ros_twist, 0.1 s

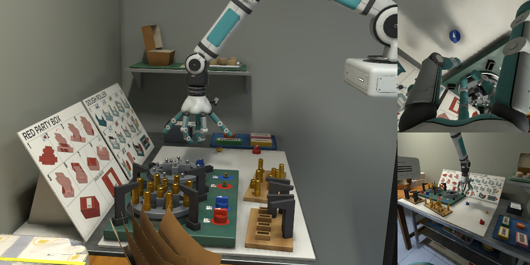R 641 -75 128, 0 0 -100, 4 100 0, 34, tips 0 -25 145, 112 -36 130, 15 20 146, -15 21 146, -111 -36 130. Base. Camera 497 1464 525, 8 -97 -24, -100 -9 2

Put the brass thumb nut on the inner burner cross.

twist: {linear: {x: -0.063, y: -0.232, z: -0.041}, angular: {x: -0.02, y: 0.01, z: -0.07}}
gripper: {position: 0.025}
thumb: {thumb_x: 0.000, thumb_y: 0.000, thumb_z: 0.000}
index: {index_x: 0.000, index_y: 0.000, index_z: 0.000}
middle: {middle_x: 0.000, middle_y: 0.000, middle_z: 0.000}
ring: {ring_x: 0.000, ring_y: 0.000, ring_z: 0.000}
little: {little_x: 0.000, little_y: 0.000, little_z: 0.000}
cmd_vel: {linear: {x: 0.000, y: 0.000}, angular: {z: 0.00}}
